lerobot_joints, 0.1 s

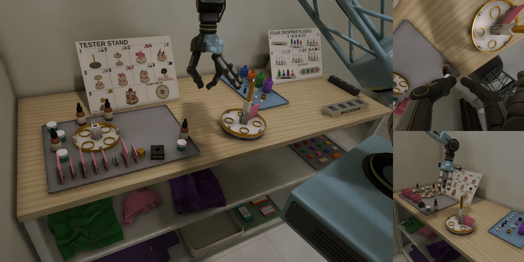R joints -30 48 -49 96 39 67 110, 709 -9 232, -19 7 -98, -79 -61 11, 8, tips 0 -17 175, 30 124 157, 0 15 178, -30 123 159. Torso joints 584. Camera 40 601 684, 60 -53 -60, -60 -79 10
{"j1.pos": -30.5, "j2.pos": 47.9, "j3.pos": -48.5, "j4.pos": 96.4, "j5.pos": 39.3, "j6.pos": 66.9, "j7.pos": 110.4, "grip.pos": 5, "thumb_x.pos": 0.0, "thumb_y.pos": -16.8, "thumb_z.pos": 175.4, "index_x.pos": 30.3, "index_y.pos": 124.4, "index_z.pos": 156.9, "middle_x.pos": 0.0, "middle_y.pos": 14.6, "middle_z.pos": 177.7, "ring_x.pos": -30.3, "ring_y.pos": 123.0, "ring_z.pos": 158.6, "t1.pos": 583.5}

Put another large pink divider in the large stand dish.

{"j1.pos": -34.8, "j2.pos": 48.4, "j3.pos": -45.9, "j4.pos": 96.1, "j5.pos": 38.0, "j6.pos": 65.0, "j7.pos": 109.0, "grip.pos": 5, "thumb_x.pos": 0.0, "thumb_y.pos": -16.7, "thumb_z.pos": 175.4, "index_x.pos": 30.3, "index_y.pos": 124.5, "index_z.pos": 156.8, "middle_x.pos": 0.0, "middle_y.pos": 14.1, "middle_z.pos": 178.0, "ring_x.pos": -30.3, "ring_y.pos": 125.5, "ring_z.pos": 156.1, "t1.pos": 583.6}
